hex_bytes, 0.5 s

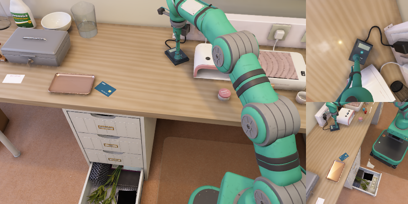R 115 804 928, 6 99 11, 50 -12 86, 0. Camera 1556, 0 78 63, 100 1 0

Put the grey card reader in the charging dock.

7F67F985F800800801FFF
